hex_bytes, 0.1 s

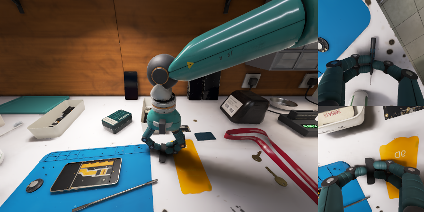R 15 292 255, 2 100 0, 99 -2 -12, 12, tips 0 -16 130, 12 13 131, -12 13 131. L -376 291 95, 1 100 2, -64 2 -77, 2, tips 0 12 130, 12 -8 131, -12 -8 131. Base. Head -1 29. Camera 1047, 0 48 88, 100 0 0

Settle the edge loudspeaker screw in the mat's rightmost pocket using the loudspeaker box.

7FF7FF814800800800FFF800800800800800800800800800800800800800800800FFB800800800800800800800800800800800800800800
